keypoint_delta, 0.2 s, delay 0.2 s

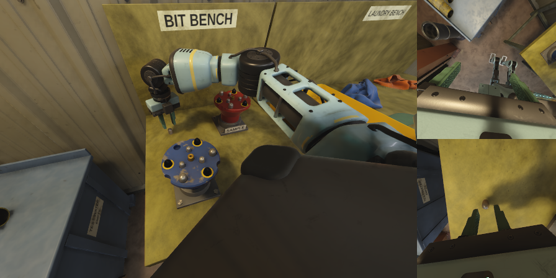R -170 381 461, 0 100 0, 78 0 62, 33. L -332 54 -175, 0 100 0, 68 0 73, 110. Base. Head -47 46. Camera 438, 0 72 70, 100 0 0

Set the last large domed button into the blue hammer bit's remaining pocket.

R499507499500500501500500501 L500500500 B500500500
